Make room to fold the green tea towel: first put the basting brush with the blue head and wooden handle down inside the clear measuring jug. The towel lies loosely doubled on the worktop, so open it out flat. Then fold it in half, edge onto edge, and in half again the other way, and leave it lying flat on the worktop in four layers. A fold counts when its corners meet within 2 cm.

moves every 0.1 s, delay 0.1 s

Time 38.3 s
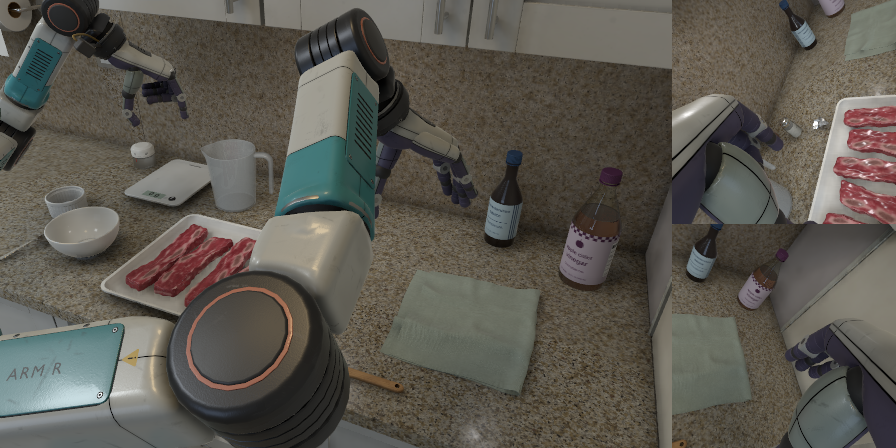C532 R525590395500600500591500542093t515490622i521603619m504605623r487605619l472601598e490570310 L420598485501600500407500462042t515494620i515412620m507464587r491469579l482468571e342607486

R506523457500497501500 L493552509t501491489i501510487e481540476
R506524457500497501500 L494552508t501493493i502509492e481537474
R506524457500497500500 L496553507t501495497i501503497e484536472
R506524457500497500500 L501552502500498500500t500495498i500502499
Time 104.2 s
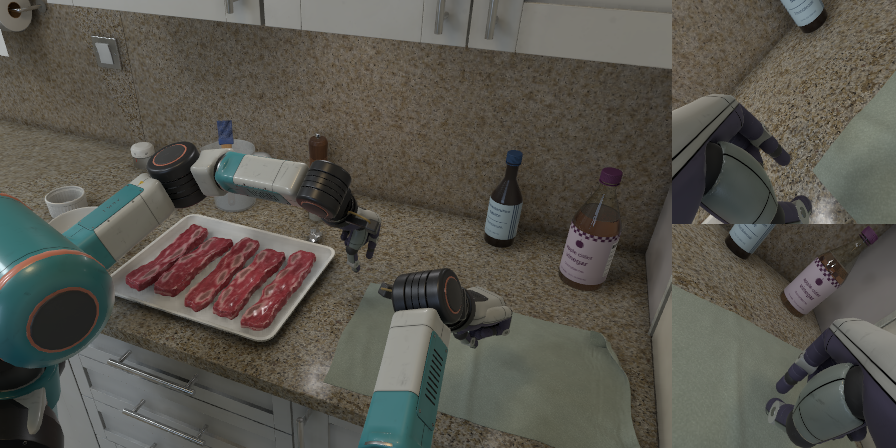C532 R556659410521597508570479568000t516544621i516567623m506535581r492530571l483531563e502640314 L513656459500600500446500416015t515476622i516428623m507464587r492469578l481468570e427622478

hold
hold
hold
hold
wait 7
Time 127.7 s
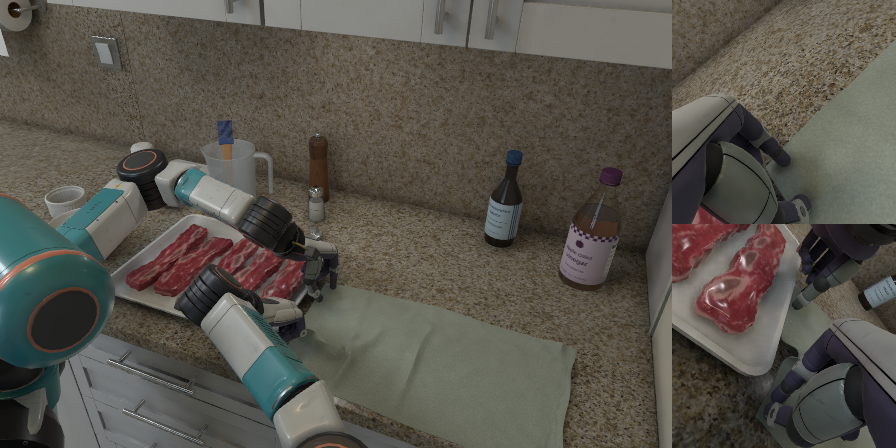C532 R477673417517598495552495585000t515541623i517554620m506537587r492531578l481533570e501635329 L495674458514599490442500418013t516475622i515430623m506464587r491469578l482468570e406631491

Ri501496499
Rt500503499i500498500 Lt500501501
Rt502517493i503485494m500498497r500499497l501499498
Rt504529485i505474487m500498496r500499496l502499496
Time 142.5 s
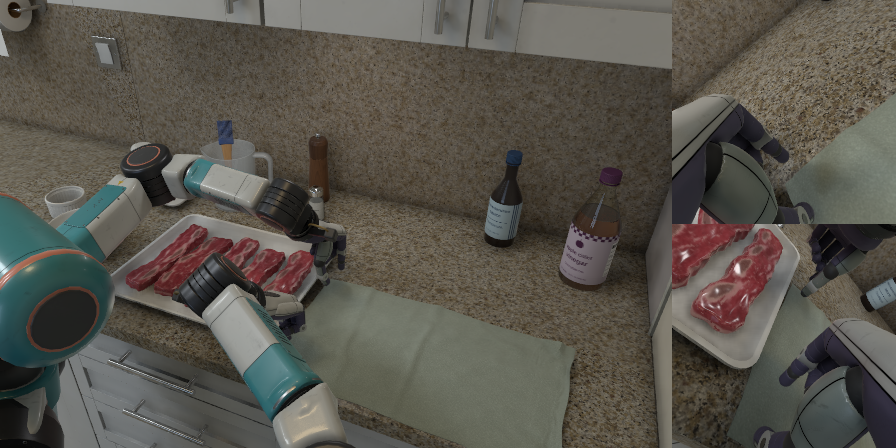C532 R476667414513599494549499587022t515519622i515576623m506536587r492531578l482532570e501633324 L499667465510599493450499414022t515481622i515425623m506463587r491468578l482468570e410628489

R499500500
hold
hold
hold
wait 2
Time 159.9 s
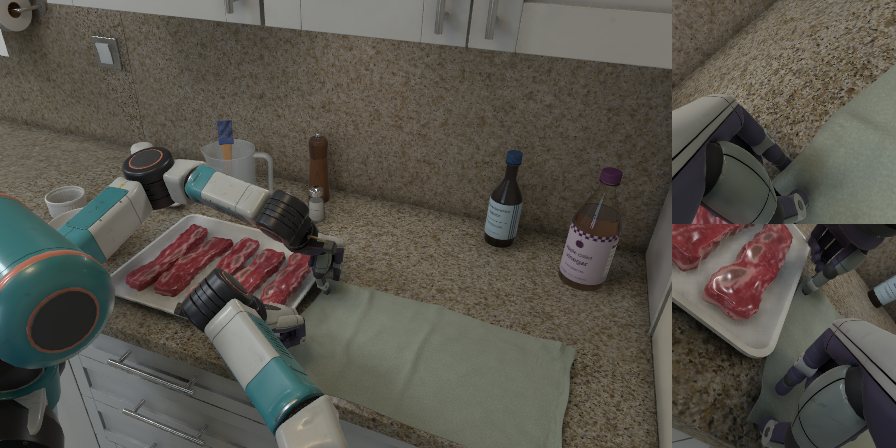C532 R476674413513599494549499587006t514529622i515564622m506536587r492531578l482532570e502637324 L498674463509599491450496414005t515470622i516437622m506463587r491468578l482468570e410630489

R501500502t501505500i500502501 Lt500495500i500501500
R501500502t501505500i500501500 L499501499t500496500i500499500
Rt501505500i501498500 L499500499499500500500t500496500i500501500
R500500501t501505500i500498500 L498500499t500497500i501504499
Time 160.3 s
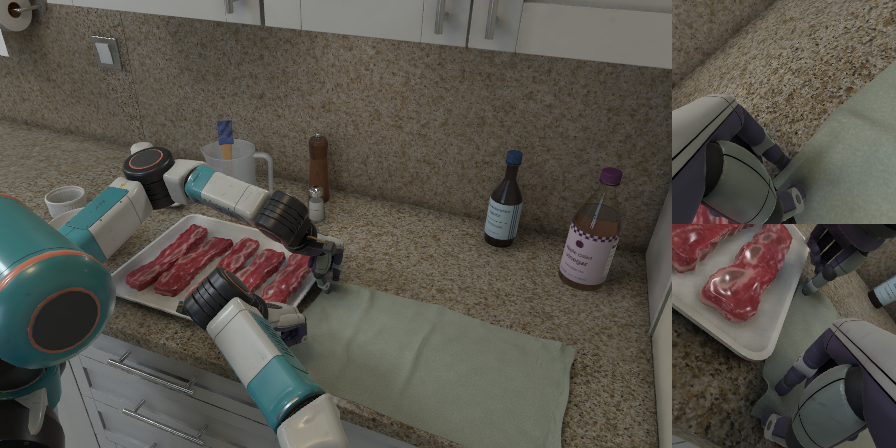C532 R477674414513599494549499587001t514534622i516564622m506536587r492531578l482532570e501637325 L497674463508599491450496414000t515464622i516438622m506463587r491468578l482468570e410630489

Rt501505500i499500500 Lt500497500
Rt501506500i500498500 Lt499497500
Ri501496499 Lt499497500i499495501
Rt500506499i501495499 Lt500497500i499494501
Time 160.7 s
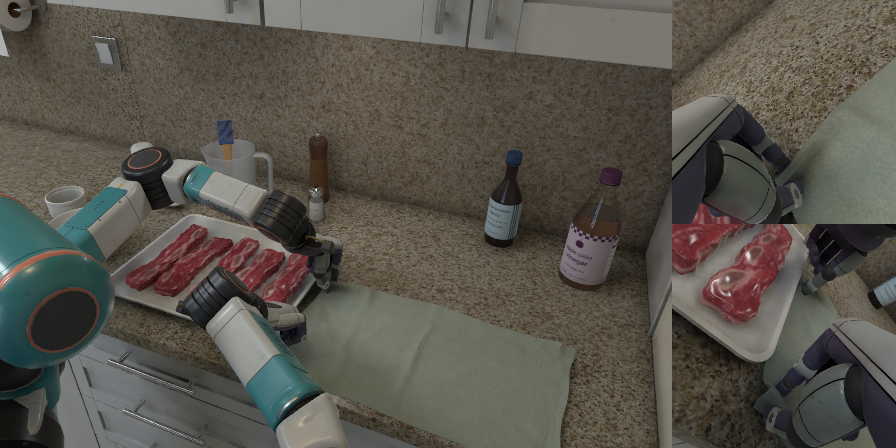C532 R477673414513599494549499587000t515538623i516562622m506536587r492531578l482532570e501637325 L497674462508599490450496414000t515461622i517442621m506463587r491468578l482468570e409630489

Rt500507499 Lt500496500i499496501
Rt500507499i499503501
Rt500507499 Lt500495500
Rt500508498i500501500 Lt500494500i500503500
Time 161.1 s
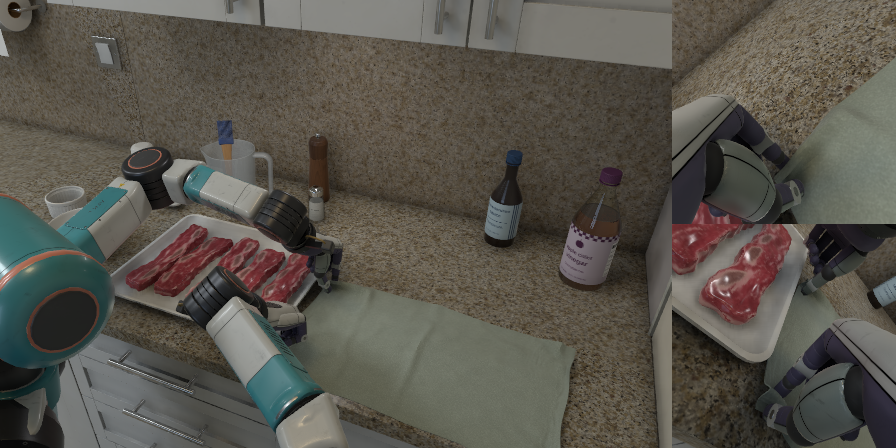C532 R477673414513599494549499587000t515540624i516563622m506537587r492531578l482532570e501636325 L497673462509599490450496414000t515460622i516436622m506463587r491468578l482468570e410630489

Rt500508498i501496499 Li501504499
Ri500498499 Lt500493499i501505499
Ri500501500
Ri499503501 Lt500493498i499496501
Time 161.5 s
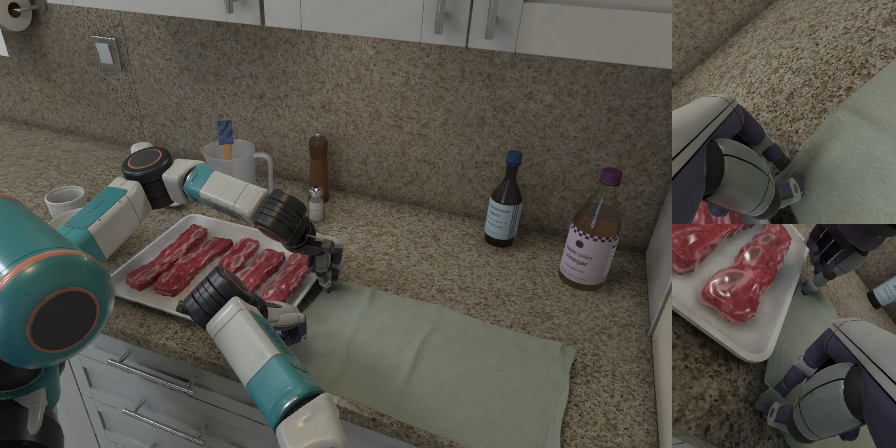C532 R477673414513599494549499587000t515540624i516562622m506537588r492531578l482532570e501636325 L497673462509599490450496414000t515459624i516441622m506462588r491468578l482468570e410630489

Ri500503501
Ri500501500 Li499497500
Ri501497500 Li500503499
Rt500504498i500497500 Li500501500
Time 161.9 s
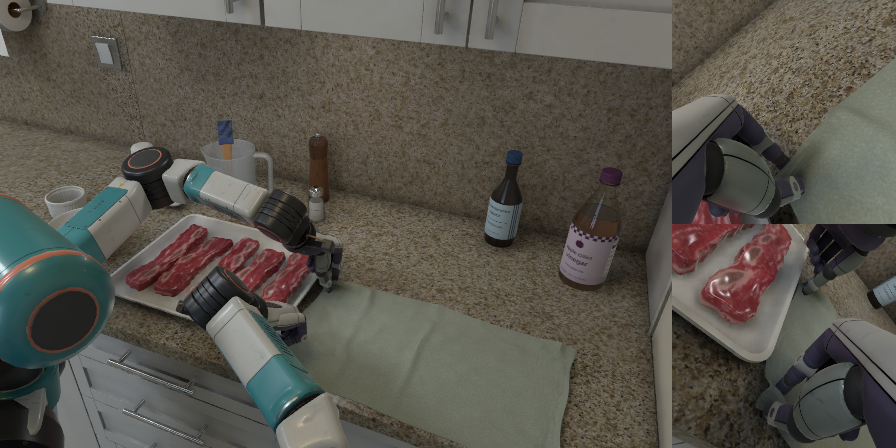C532 R477673414513599494549499587000t515541624i516565623m506538588r492531578l482532570e501636325 L497673462509599490450496414000t516458624i516438622m506462587r491468578l482468570e410630489

Ri500499500 Li499497501
Rt500503498i500498499
Ri501495499 Lt499497499i500501500
Rt499501499i500499500 L500502500i501504499
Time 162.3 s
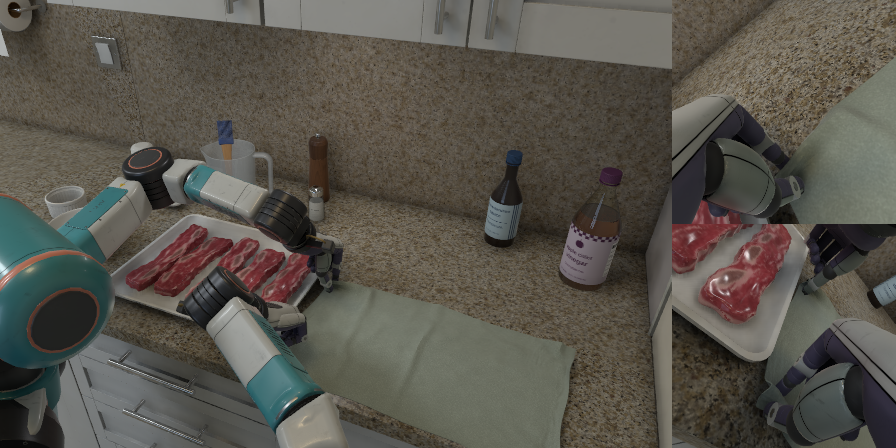C532 R477673414513599494549499587000t516541623i516563622m506537587r492531578l482532570e501636325 L497673462509599490449496414000t516458623i515436622m506462587r491468578l482468570e410630489

R500500500i499502500 Li501505499
Ri500501500 Lt499498499
Rt500500499i501497500 Li499496501
Ri500497500
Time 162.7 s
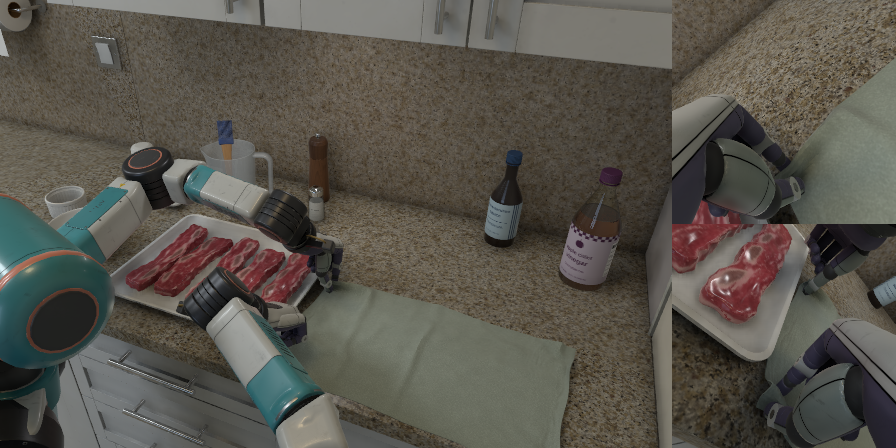C532 R477674414513599494549499587000t515541622i516564622m506537587r492531578l482532570e501637324 L497673462509599490450496414000t516459623i516441622m506462587r491468578l482468570e410630489

Ri500499500 Lt499498499i499497501
Rt500499500i500497500 Li500503500
Ri501495499 Lt500495497i504507499
Li504511498
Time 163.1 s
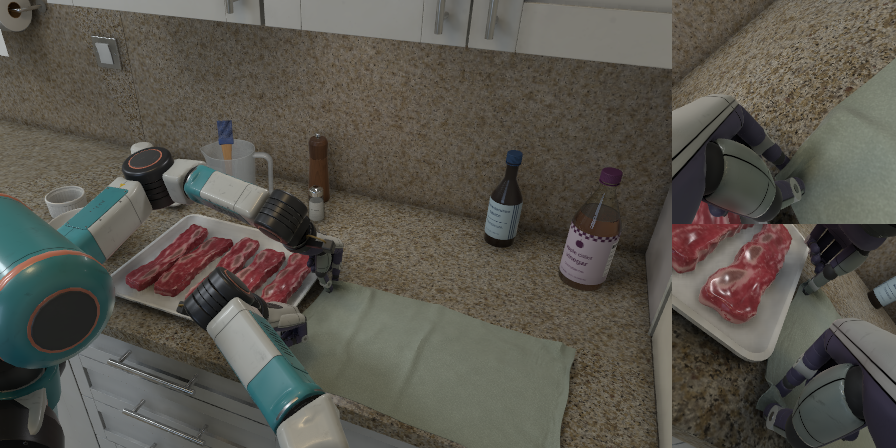C532 R477674414513599494549499587000t516539622i516562622m506536587r492531578l482532570e501637325 L497673462509599490450496414000t516459623i516438622m506463587r491468578l482468570e410630489

hold
Ri500498500 Li502506498
Ri499502501
Ri500501500 Li501505498
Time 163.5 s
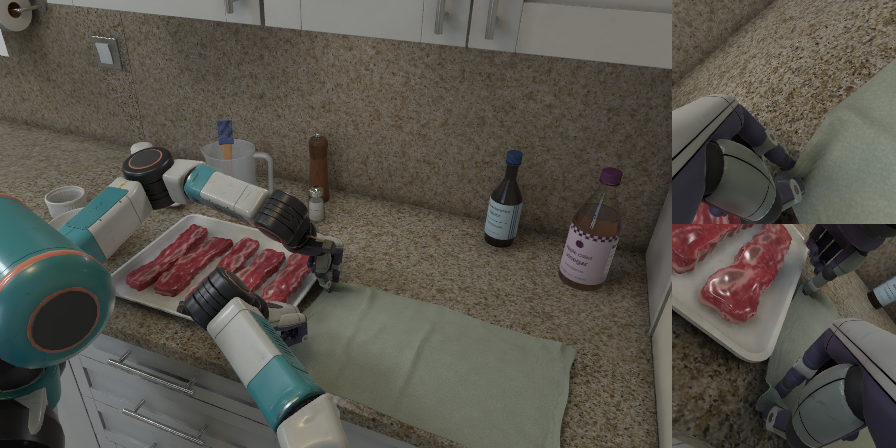C532 R477674414513599494549499587000t515538622i516561622m506536587r492531578l482532570e501637325 L497674463509599490450496414000t516459622i520444621m506463587r491468578l482468570e410630489

Ri500497499 Li500506498
hold
Ri500502501
Ri499505501
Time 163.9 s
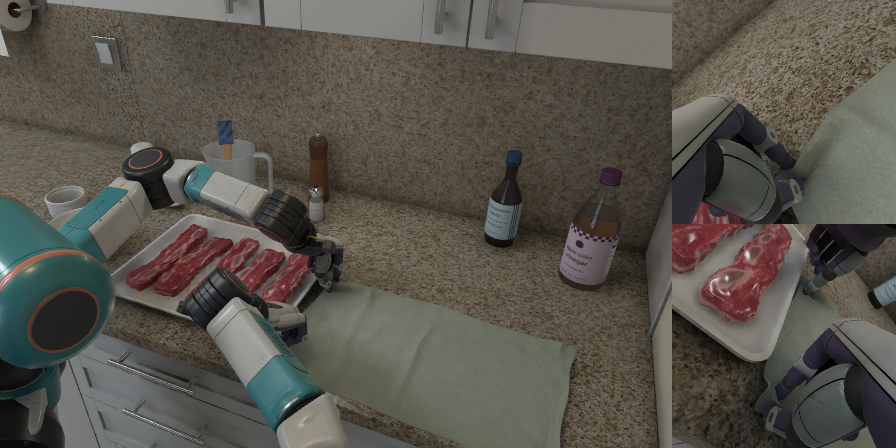C532 R477674414513599494549499587000t516538622i516559621m506536587r492531578l482532570e501637325 L497674463509599490450496414000t516459622i521445621m506463587r491468578l482468570e410630489

Ri499504501
Ri500498500 L500500499
Ri501496499
Rt499499500i503494499
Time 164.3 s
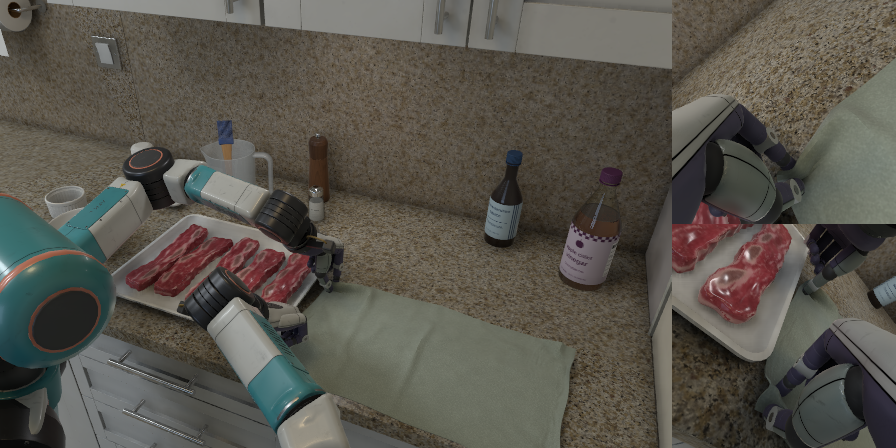C532 R477674414513599494549499587000t516539622i516563622m506536587r492531578l482532570e502637325 L497674463508599490450496414000t516460622i521445621m506463587r491468578l482468570e410630489

R500500500t501507497i504489497
Rt501507498
Ri502493498 L500500500
hold
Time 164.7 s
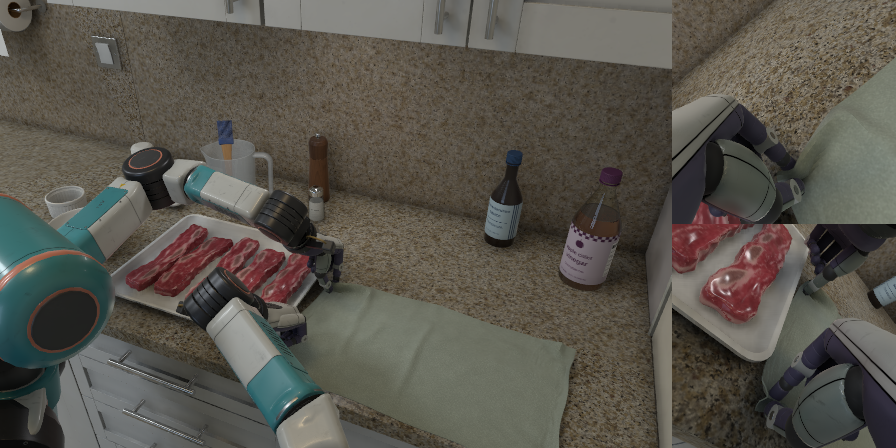C532 R477674414513599494549499587000t516540621i520555621m506536587r492531578l482532570e501637325 L498674462508599490450496414000t516460622i521445621m506463587r491468578l482468570e410630489

hold
hold
hold
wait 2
R499493501 L499494500
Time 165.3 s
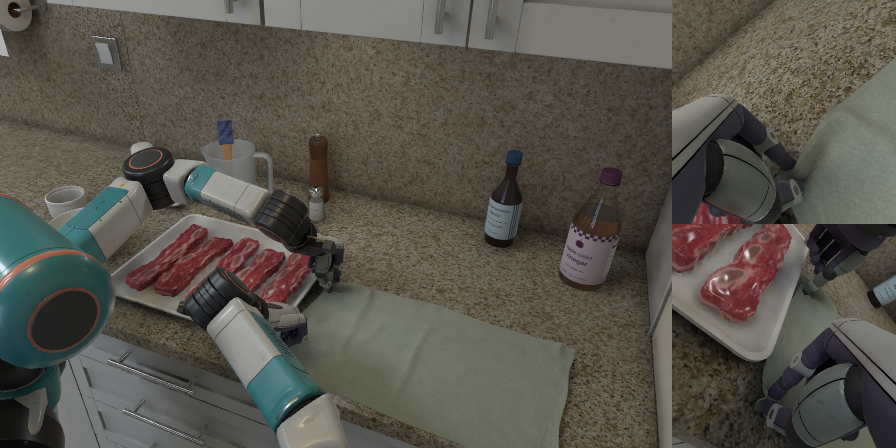C532 R477674414513599494549499587000t516540622i521555621m506536587r492531578l482532570e501637325 L498674462508599490449496414000t516460622i521445621m506463587r491468578l482468570e410630489

R500486502 L499487500
R500483502 L499483500
R500483502 L499482499
R500484502 L500484499
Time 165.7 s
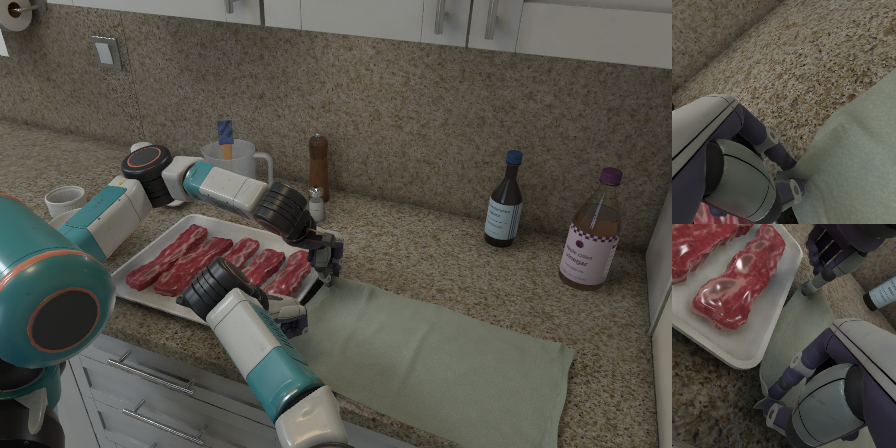C532 R477669415513599494549499587000t516540622i521555621m506536587r492531578l482532570e501634325 L497669462509599490450496414000t516460622i521445621m506463587r491468578l482468570e410628489

R500487501 L500487499
R500493500 L499492500
R500497500
hold
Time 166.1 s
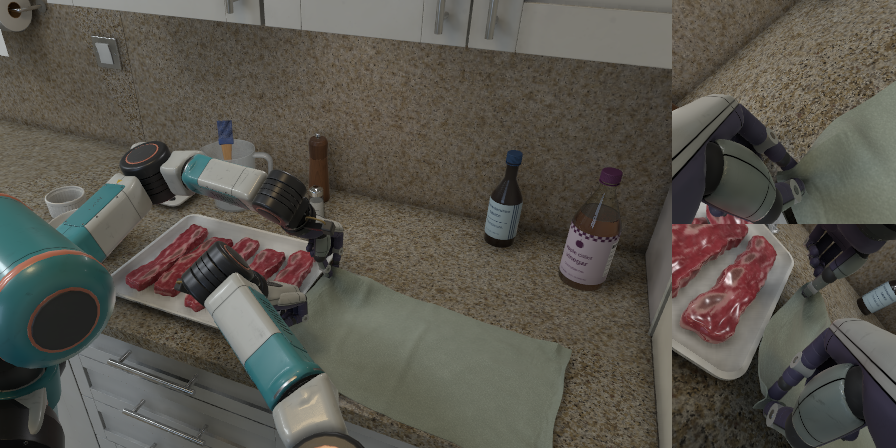C532 R477664415513599494549499587000t516540622i521555621m506536587r492531578l482532570e501631326 L497664462509599490450496414000t516460622i521445621m506463587r491468578l482468570e410626488

hold
hold
hold
R500500499
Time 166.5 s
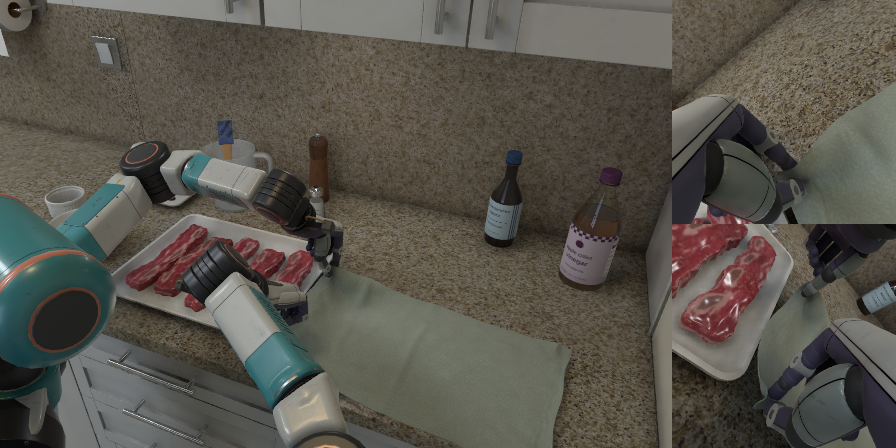C532 R477664416513599494549499587000t516540622i521555621m506536587r492531578l482532570e501631326 L497664462508599490450496414000t516460622i521445621m506463587r491468578l482468570e410626488

hold
hold
L500500501
hold
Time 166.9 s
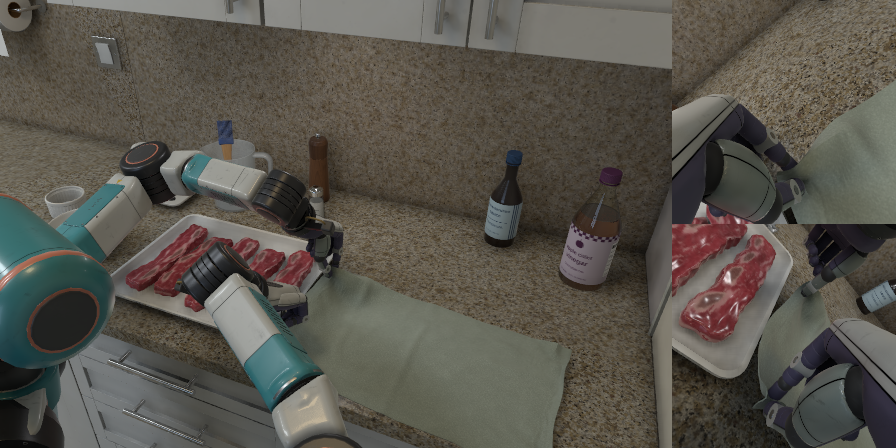C532 R477664415513599494549499587000t516540622i521555621m506536587r492531578l482532570e500631325 L497664462508599490449496414000t516460622i521445621m506463587r491468578l482468570e410626488

hold
hold
R498490500501501499500 L498489501502502499500
R496478501502501499500 L497478502503503499500
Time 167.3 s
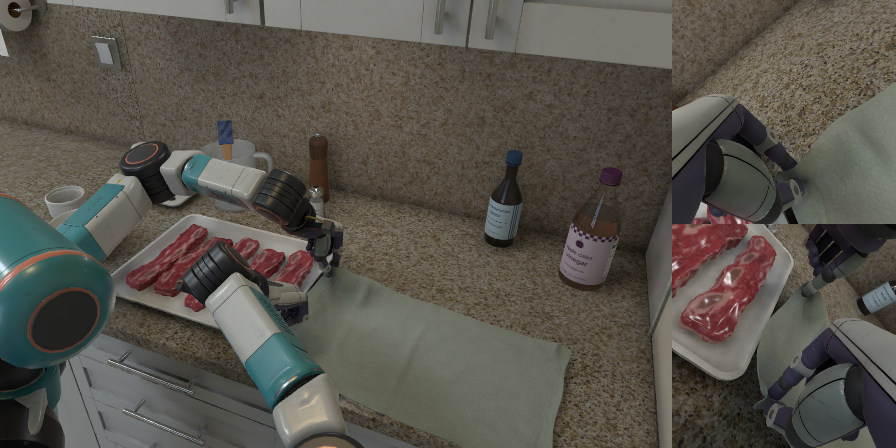C532 R477663416513599494549499587000t516540622i521555621m506536587r492531578l482532570e501631326 L497664462508599490449496414000t516460622i521445621m506463587r491468578l482468570e410626488

R494468502503501499500 L494468503503504498500e491487500
R494463504504501499500 L493463504504505497500e489486500
R494461505504500498500 L493460504505506497500e489487500
R494460505504500498500 L493459504505506497500e490486499
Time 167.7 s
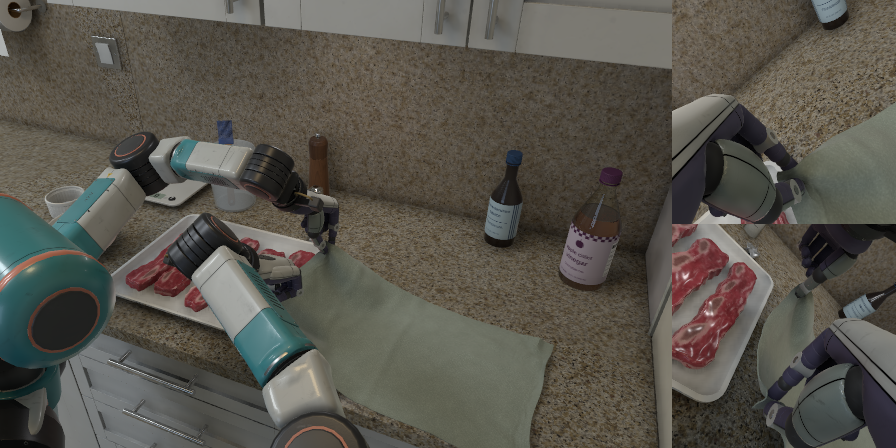C532 R475649417515599499550493586000t516540622i521555621m506536587r492531578l482532570e499624327 L495649464512599495444503417000t516460622i521445621m506463587r491468578l482468570e406622488

R493459504504501499500 L493459504504506497500e490487499
R493459504504501499500 L493459505504506497500e490488499
R494460505504501498500 L493460506505505497500e491488498
R494460505504501498500 L493459505505505497500
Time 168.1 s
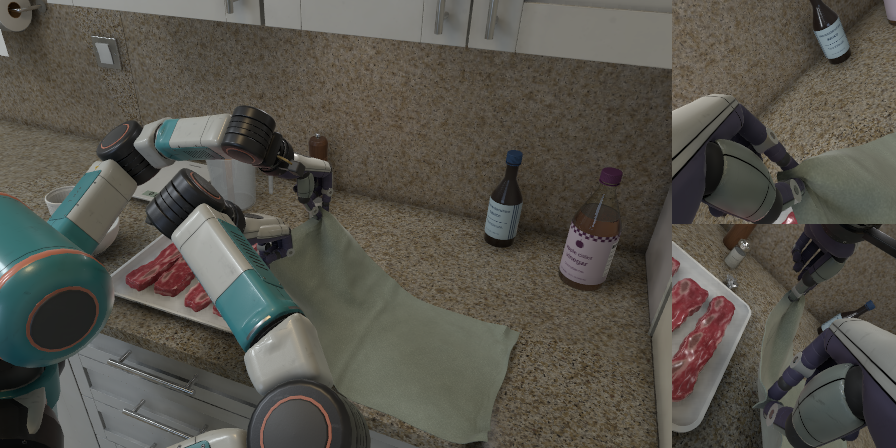C532 R473631419517598505551487585000t516540622i521555621m506536587r492531578l482532570e496615329 L492631467516599501437511423000t516460622i521445621m506463587r491468578l482468570e402616488

R493460504504501498500 L493460504504506497500
R493462504504501499500 L494463504504506497500
R495470503503500499500 L495471503503504497500
R497479502502500499500 L496478502503503498500
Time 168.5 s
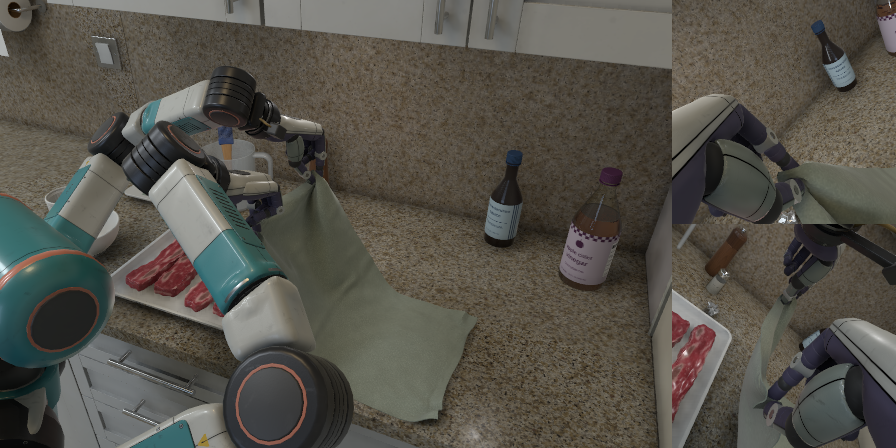C532 R470614422519598511552481583000t516540622i521555621m506536587r492531578l482532570e491606332 L490615469521598506431519430000t516460622i521445621m506463587r491468578l482468570e399611487

R499489501 L498489501
R499496500 L499496500
hold
hold
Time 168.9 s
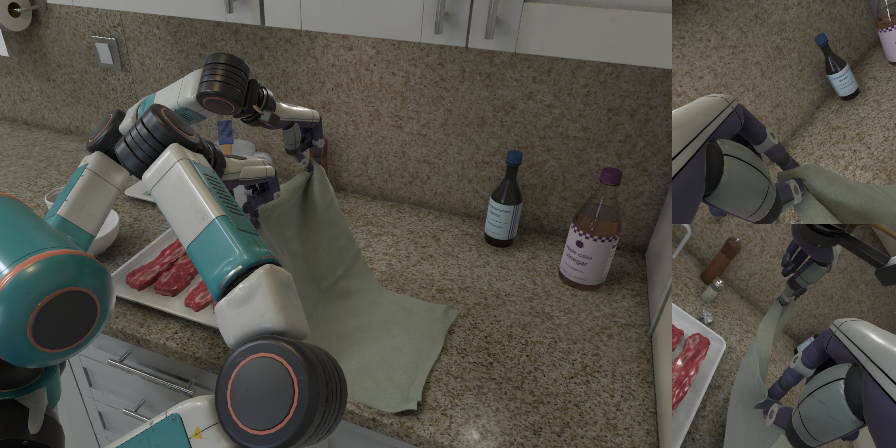C532 R470610422520597512552480583000t516540622i521555621m506536587r492531578l482532570e490603333 L489611469522597507430521432000t516460622i521445621m506463587r491468578l482468570e399610486

hold
hold
L502500499
R502500499 L503500498
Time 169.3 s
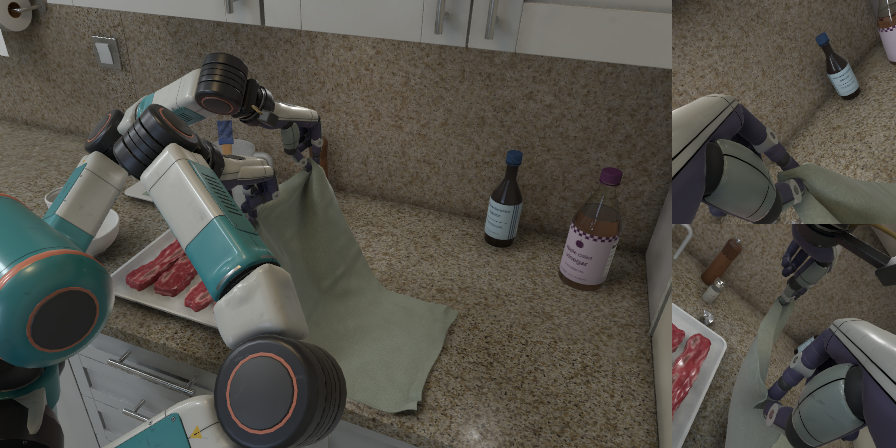C532 R469610422520597512551480583000t516540622i521555621m506536587r492531578l482532570e489603333 L489610469522597507430521431000t516460622i521445621m506463587r491468578l482468570e398610486

L502499498
hold
hold
hold
hold
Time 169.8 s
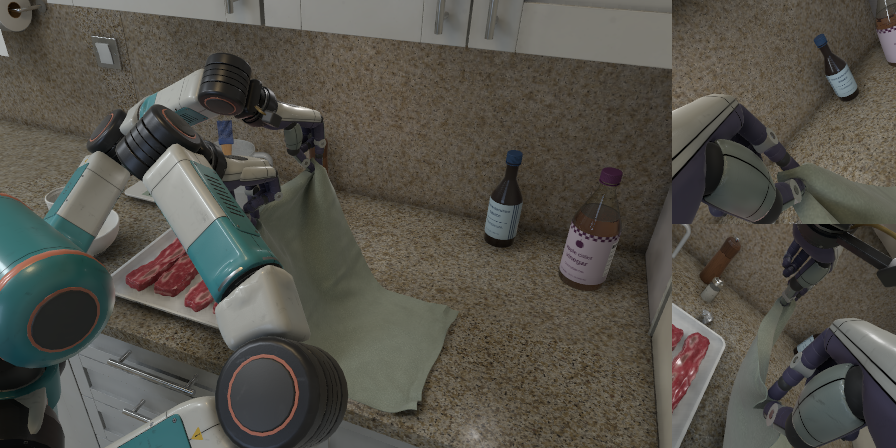C532 R470611422520597512552480583000t516540622i521555621m506536587r492531578l482532570e490603333 L490610469522597507430521432000t516460622i521445621m506463587r491468578l482468570e399609486

R507505496500500503500 L508506496500500501500
R516512492501500507500 L518512491501499503500e515495493
R525518487501499510500 L529518486502499506500
R529521485501499511500 L533521483502499507500
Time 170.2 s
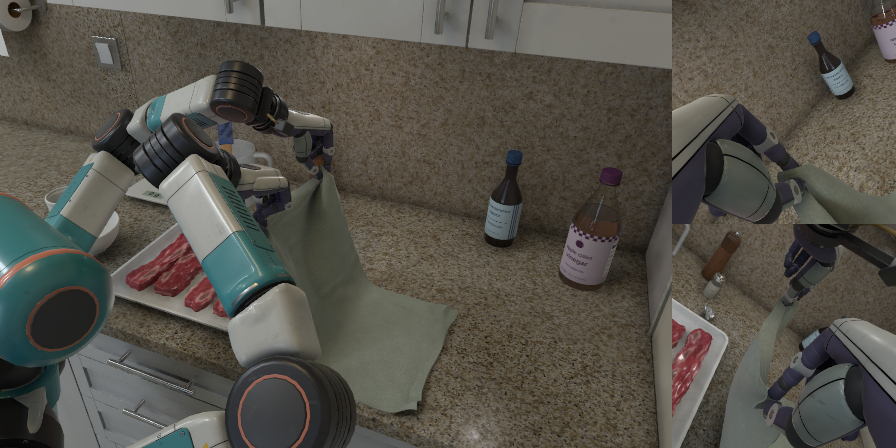C532 R475614420513598512553483583000t516540622i521555621m506536587r492531578l482532570e492606330 L495614466519598508430519431000t516460622i521445621m506463587r491468578l482468570e403609485

R531524485501500512500 L534525483501499506500
R532527485501500511500 L534528484501499505500
R531530485502499511500 L532531485502499506500
R531532485502499511500 L531532485502499506500e531503481
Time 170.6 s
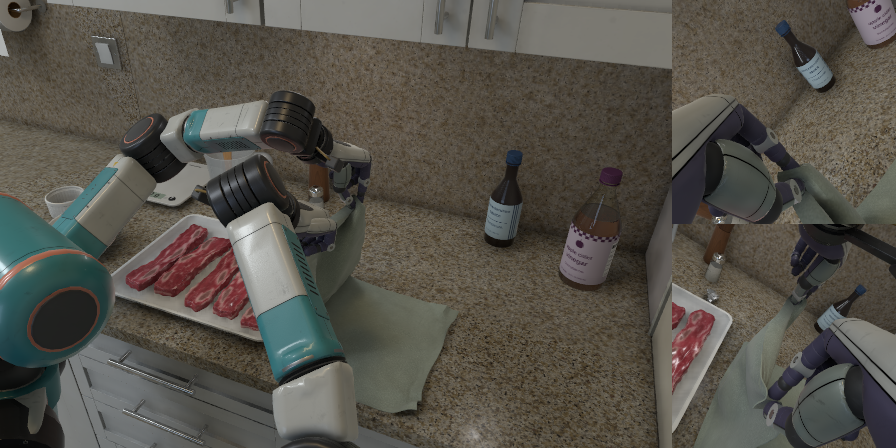C532 R488626413496599514554491583000t516540622i521555621m506536587r492531578l482532570e498620319 L510626459508599510429513431000t516460622i521445621m506463587r491468578l482468570e418608478

R531533485501500510500 L530532485502499505500
R531533485501500510500 L530532485502499505500
R531533485501500510500 L530533485501499505500
R532533485501500510500 L531533485501499505500
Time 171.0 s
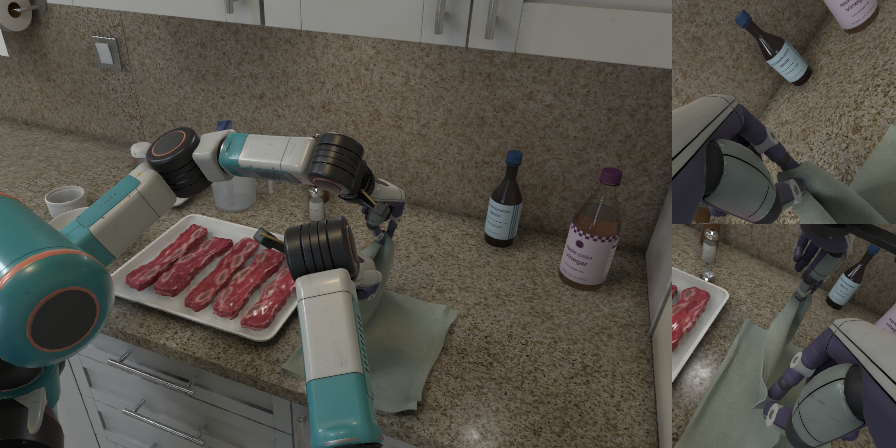C532 R501640407480597516555498584000t516540622i521555621m506536587r492531578l482532570e501636309 L523641453499599513429509430000t516460622i521445621m506463587r491468578l482468570e432611469

R531533485501500510500 L530533486502499505500
R531533485501500510500 L530533486502499505500
R531533486501499510500 L530532486502499505500
R529532486501499509500 L529531486501499504500
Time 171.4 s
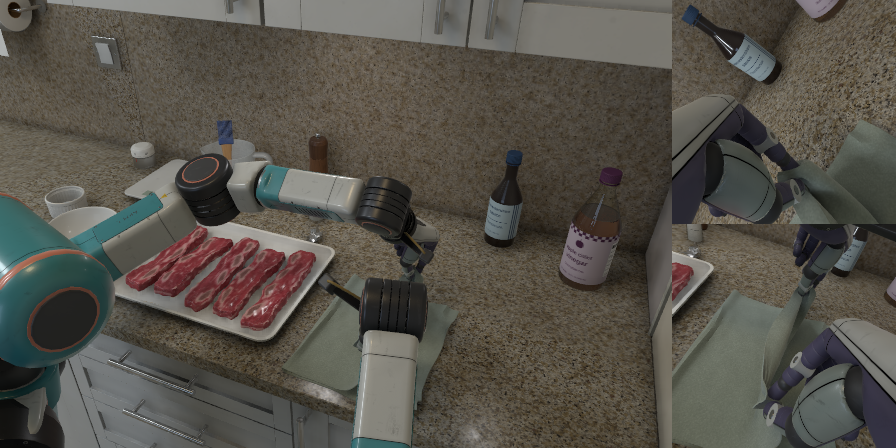C532 R515655401465592517554505584000t516540622i521555621m506536587r492531578l482532570e500647302 L537655447490598515430504429000t516460622i521445621m506463587r491468578l482468570e446618457

R523526488500500506500 L523526488501500502500e521514470
R517520491500500503500 L517520491501500501500e514510476
R513516494 L513515494
R512515496 L512514496
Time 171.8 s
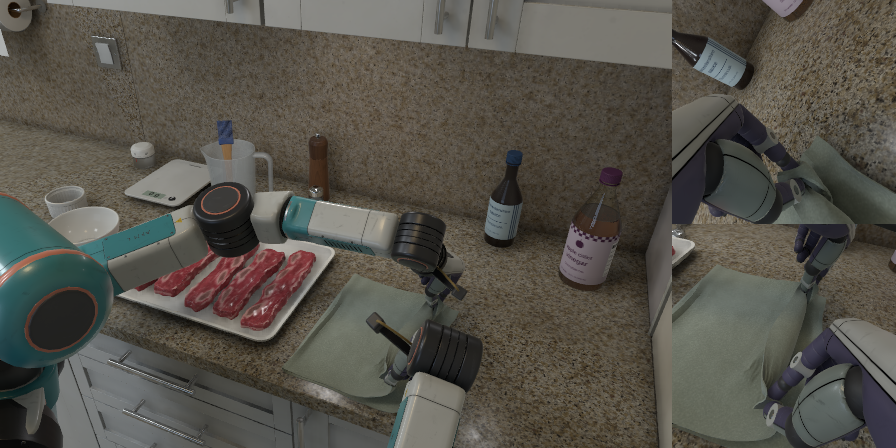C532 R524666396457588518553509584000t516540622i521555621m506536587r492531578l482532570e499654299 L546666442486598516430502428000t516460622i521445621m506463587r491468578l482468570e456625443

R511511496 L510511496
R508510496 L508511496
R505506497 L506506497
R502502498
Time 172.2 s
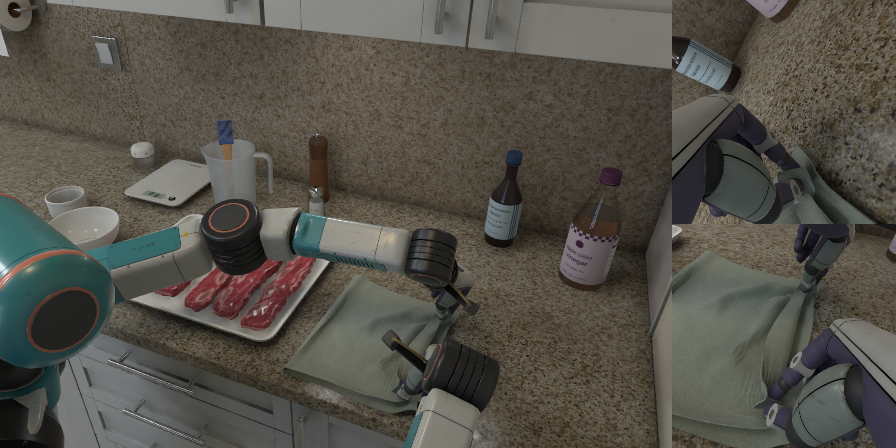C532 R529672394457588517553509584000t516540622i521555621m506536587r492531578l482532570e499657299 L551672440486598516430502428000t516460622i521445621m506463587r491468578l482468570e459629436

R499499499 L499499499
hold
hold
hold
R499499501 L498499501
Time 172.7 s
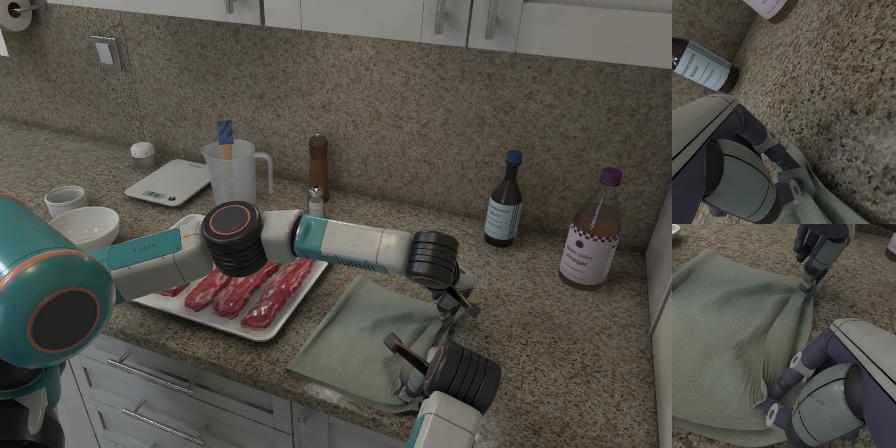C532 R529672394457589517553509584000t516540622i521555621m506536587r492531578l482532570e499657299 L551672440486598516430502428000t516460622i521445621m506463587r491468578l482468570e459629436

R498499501 L497499501
L498499501
hold
hold
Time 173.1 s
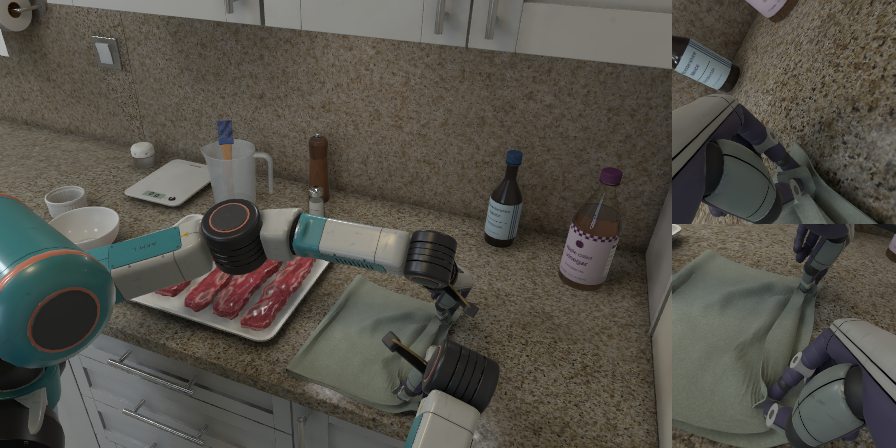C532 R528672394457589517553509584000t516540622i521555621m506536587r492531578l482532570e499657299 L550672440486598516430502428000t516460622i521445621m506463587r491468578l482468570e459629437

R493491503 L494491503
R487482506 L487482506
R481473509500500500500 L481473509
R477468510 L477468510
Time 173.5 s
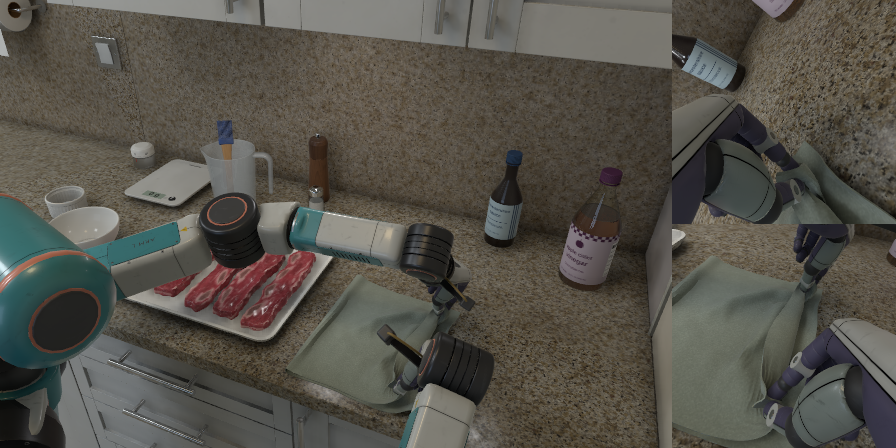C532 R526668395457589518553509584000t516540622i521555621m506536587r492531578l482532570e499656299 L548668442486598516430502428000t516460622i521445621m506463587r491468578l482468570e457627441

R474465512 L474465511
R472465513499500499500 L472464513e478478525
R470466514499500497500 L471466514499500499500e477478525
R469467514499500496500 L470468514499500498500e475481526
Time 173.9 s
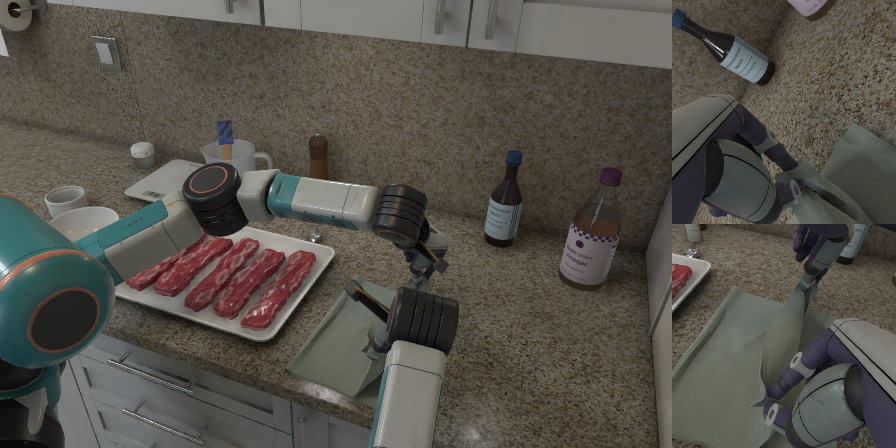C532 R515654400458589517553509584000t516540622i521555621m506536587r492531578l482532570e500649303 L537654447487598516430503428000t516460622i521445621m506463587r491468578l482468570e449618452

R468469515498500495500 L468470514499500498500
R467470516497500494500 L467470515498500498500
R466471516497499493500 L467471515498500497500
R466472515497499493500 L467472515499500497500
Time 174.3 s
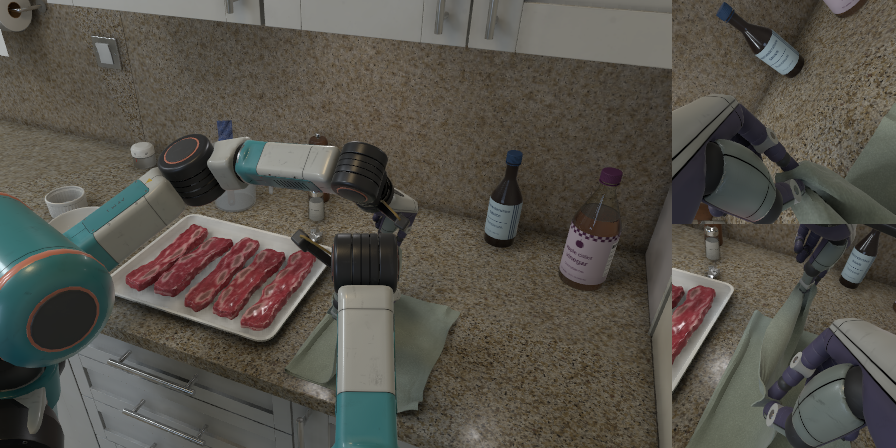C532 R501640407465592514554508584000t516540622i521555621m506536587r492531578l482532570e501638310 L523640453491598515430504428000t516460622i521445621m506463587r491468578l482468570e437611464

R467472515497500493500 L467472515499500498500
R469474514498500494500 L471474513498500498500
R476480511498500495500 L478480511499500498500e479492511
R486487506 L486487506
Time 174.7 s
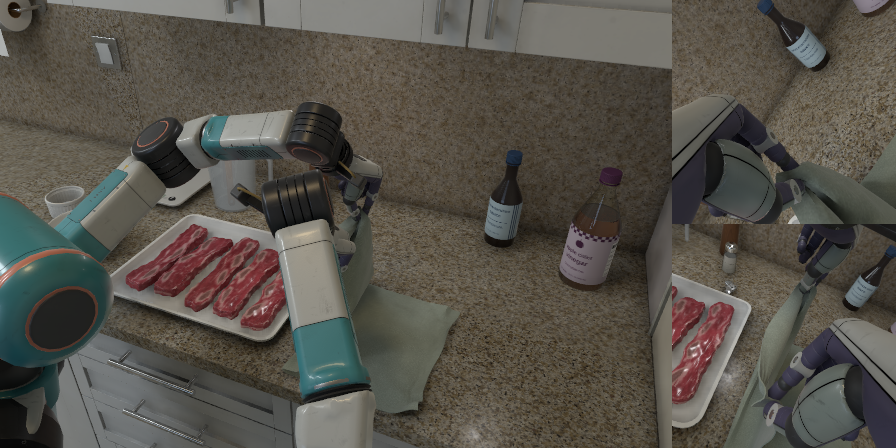C532 R487628414475596510554505584000t516540622i521555621m506536587r492531578l482532570e500626320 L509629460495599512431506428000t516460622i521445621m506463587r491468578l482468570e424608473

R500500499 L499500499
R513514494501500502500 L512514494500500501500
R523524489502500504500 L521524490500500502500
R526528487502500505500 L524528488501499503500
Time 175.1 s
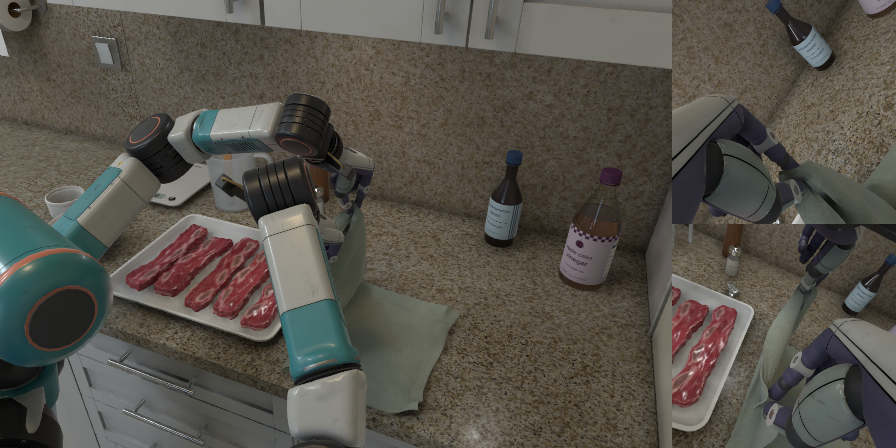C532 R486628414476597510555505584000t516540622i521555621m506536587r492531578l482532570e500625320 L508628460496599512431506428000t516460622i521445621m506463587r491468578l482468570e423607474

R527529486502500505500 L526530488501499503500
R528530487502500505500 L527530487501500502500
R528531487502500505500 L526530487501500502500e523510483
R528531486503500505500 L526530487501500502500e522511482
